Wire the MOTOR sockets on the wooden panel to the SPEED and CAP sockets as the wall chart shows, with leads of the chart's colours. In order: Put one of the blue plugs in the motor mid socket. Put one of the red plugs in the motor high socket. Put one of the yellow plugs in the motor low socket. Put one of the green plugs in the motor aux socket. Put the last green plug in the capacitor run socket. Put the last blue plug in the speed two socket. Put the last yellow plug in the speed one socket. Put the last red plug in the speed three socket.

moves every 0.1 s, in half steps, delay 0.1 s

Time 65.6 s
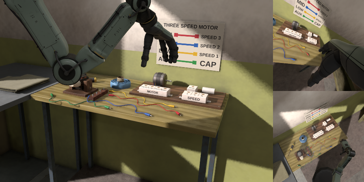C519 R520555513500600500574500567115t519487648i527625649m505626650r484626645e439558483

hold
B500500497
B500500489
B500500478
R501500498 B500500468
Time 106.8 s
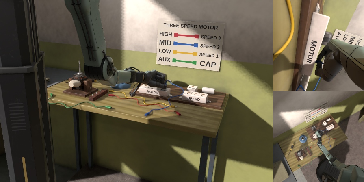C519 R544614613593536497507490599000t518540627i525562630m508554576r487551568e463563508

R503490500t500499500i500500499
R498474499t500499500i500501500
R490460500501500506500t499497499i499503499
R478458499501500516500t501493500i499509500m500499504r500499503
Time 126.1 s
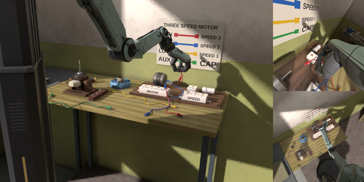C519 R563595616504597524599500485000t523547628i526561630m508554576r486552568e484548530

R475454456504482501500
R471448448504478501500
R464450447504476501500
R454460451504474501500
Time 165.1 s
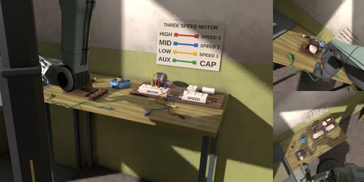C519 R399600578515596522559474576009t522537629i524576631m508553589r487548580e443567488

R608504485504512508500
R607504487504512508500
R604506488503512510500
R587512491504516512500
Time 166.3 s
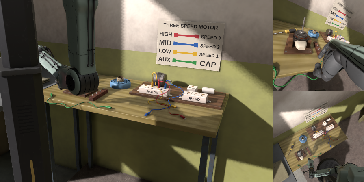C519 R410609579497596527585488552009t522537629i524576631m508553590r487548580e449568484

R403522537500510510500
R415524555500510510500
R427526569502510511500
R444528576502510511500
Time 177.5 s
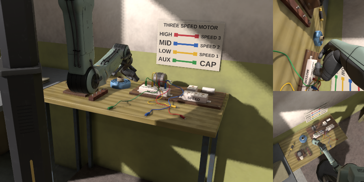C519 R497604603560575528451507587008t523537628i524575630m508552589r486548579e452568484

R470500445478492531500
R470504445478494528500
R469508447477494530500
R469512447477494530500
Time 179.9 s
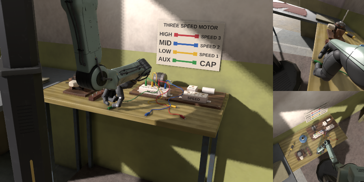C519 R468628563479594473422500563009t523536629i524576630m508552589r486548580e458567493

R500518500
R500510500i500495500
R500504500i500495500
hold
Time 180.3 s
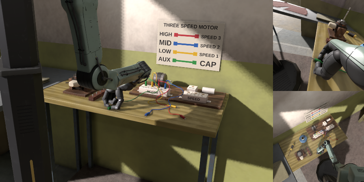C519 R468630563479594473422500562002t523541628i524571630m508552589r486548580e459567493

Rt499502500i500495500
Rt499499500i500499500
Rt500502499i501497498m500500498r500500499
Rt500505498i501494497m500499496r500500496
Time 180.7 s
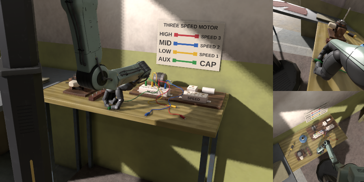C519 R468630563479594474422500563000t523541628i525568630m508552589r486548580e459567493

Rt500506498
R500500500t500506498m500500496r500500496
R500484500t500507498i501494497m500500496r500500497
R500468500m500500496r500500497
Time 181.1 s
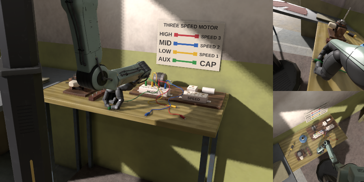C519 R468630563479594473422500563000t523542628i525566630m508552584r486549575e459567493

R503456500502502494500t500505499i501496498m500500496r500501497
R506452502502506487500t500503499i500497499m500500496r500501497
R509458504503512478500r500501497
R513466506504514471500t501504498i501496498m500501498r500501497
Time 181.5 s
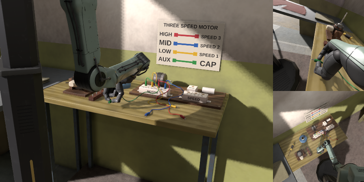C519 R469621564485596476424505565000t522542628i525567631m508552579r486550571e457567491

R514470508503516468500t501505498i501495497m500501498
R516470509504516466500i501494497m500501498r500501498
R514472508506516467500t501506498m500501498r500501499
R514470508506516467500t501507497i501493497r500501499
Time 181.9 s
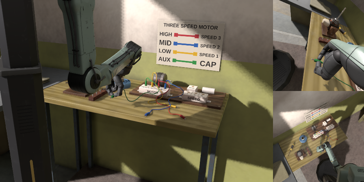C519 R473614566506598479436520574000t522542628i525566630m508553577r486551568e453568485

R517468507507518469500
R520466509512518469500t501508497
R522466511514520470500
R523464509512520472500
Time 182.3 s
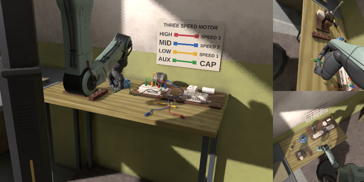C519 R478607568526595483453528584000t522543628i525566631m508554576r486551568e450568479

R525464510512520472500
R525464510514522470500
R526464511515522472500
R530462514518520474500
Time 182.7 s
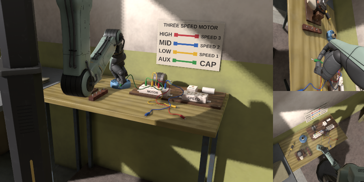C519 R485598570544589486474527593000t522543629i525566631m508554576r486551568e448567475

R532464513518518474500t501506497
R534464511518520474500t501507497
R537464514518520474500
R540462516520518472500
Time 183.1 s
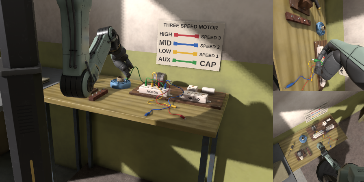C519 R493590573558581490493517598000t522543629i525566631m508554576r486551568e448567471

R543464515521516473500
R546466515521516473500
R547466516520516472500
R551466518521514471500
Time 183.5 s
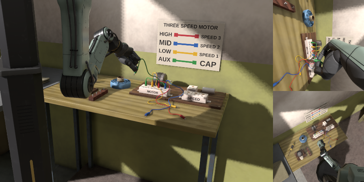C519 R503581576572569493508501600000t522543629i525566631m508554576r486551568e449567470

R557466520521514471500
R563468522519514469500
R569470527517512468500
R574474530514508466500
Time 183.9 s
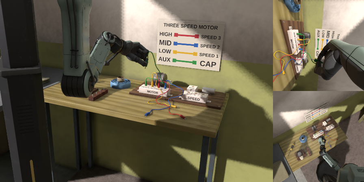C519 R517573581585552494517484597000t522543629i525566631m508554576r486551567e449567472

R582482536511504464500
R588488542508502464500
R591500547505498469500
R594510551500494473500
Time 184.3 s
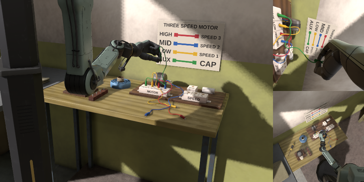C519 R535568589595530494515472595000t522543629i525566631m508554576r486551567e450568480

R594520551496490478500
R592528553493486483500
R590536553489484488500
R585542553489482492500
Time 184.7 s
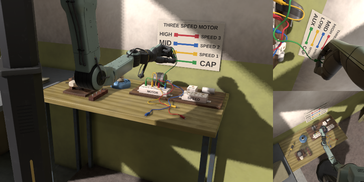C519 R555572601599514501503475597000t522543629i525566631m508554576r486551567e456567493

R582550550487478498500
R579558548483474503500
R573566546483472507500
R566572542484470513500
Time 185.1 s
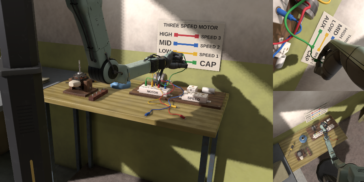C519 R572583613598513516486486598000t522543629i525566631m508554576r486551567e468564505

R556574535485470518500
R546572528485472521500
R537564521488476521500
R526554516491482516500
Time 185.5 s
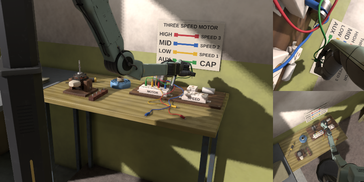C519 R583598621590527534467494594000t522543629i525566631m508554576r486551567e482557514

R516546509495490511500
R507538505
R503524500
Rt501506497i501494497
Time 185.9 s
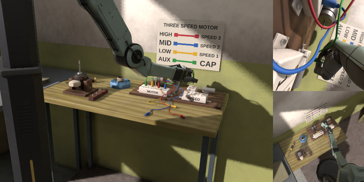C519 R585608623586534539461494592000t522543629i525566631m508554576r486551567e492551520

Rt501503498i501496498
Rm500500501r500500501
R500500503m500500502
R499504504504498498500t500504499r500499502
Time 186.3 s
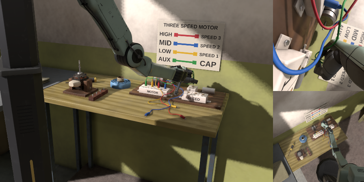C519 R585608623586534538461494592000t522542628i525566631m508554576r486551568e492551520

R500508503507500497500
R502512501
R500514500501500498500
R500514500
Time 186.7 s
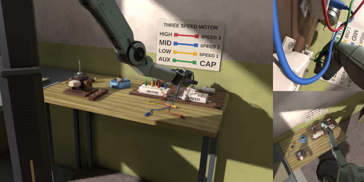C519 R585610624586532540461492592000t522542629i525566631m508554578r486551570e494549522

R501514498
Rt501505498
R500510497t502506498i501494498m500500499r500501499
Rt502506497i501494497
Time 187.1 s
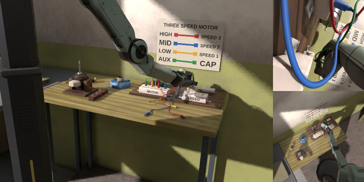C519 R585611624586531540461492592000t521543629i525567631m508554578r486551570e496547524

Rt502507497i501493496r500501498
Ri501492496m500500499
Rt503510495i502490494
R500512497t504517491i504483490m500500501r500499501
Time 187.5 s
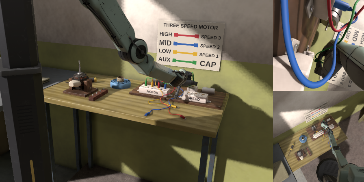C519 R585611624586531540461492592000t520543628i525566631m508554577r486552568e496547524

R501516496t505524486i505477484m500500501
R499520494
R499520494m500500499r500501499
R497524493
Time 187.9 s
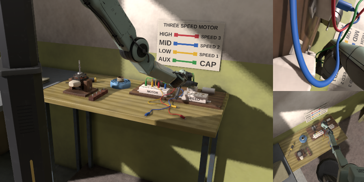C519 R586612624586530540460492591000t520544628i525566631m508554577r486551569e497546525

R497528493
R499532492
R497536490
R499530492
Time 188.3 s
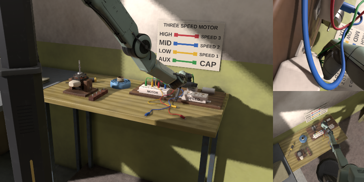C519 R586614624586530540460491591000t519544628i525566631m508554576r486552567e500543527

R498530489e530462526
Re522472518
hold
hold
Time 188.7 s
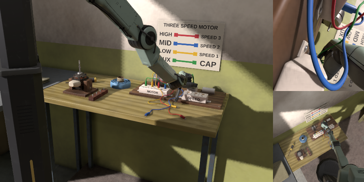C519 R586614624586530541460491591000t519544628i525566631m508554576r486552567e506535533

R497526493e477534477
R496520495e457558460
R497512493e452560457
R499504494e466540469
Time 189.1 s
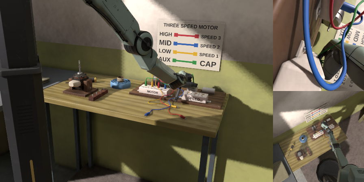C519 R586614624586531540461491591000t519544628i525566631m508554576r486552567e502540529

R498496496
R500490497
R500486500
R500486500
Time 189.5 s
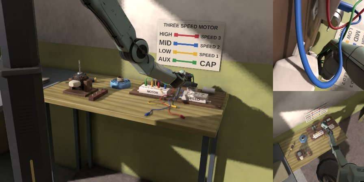C519 R586613624586532540461492592000t521544629i525566631m508554576r486552567e497547524

hold
Rt504524485i505477484
R500490500
Rt504523486
R502492501t502515491i503487490m500499504r500498503
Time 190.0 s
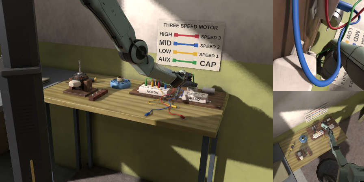C519 R586613624586531540461492592000t522544629i525566631m508554576r486552567e496548523

R502494501t500500498i500502497m500498509r500497508
Rt500492501i499511499m500501509r500499509
R500492500t499491501i498512500m500500508r500499507
R495494497t499492501i499511501m499500506r500499505
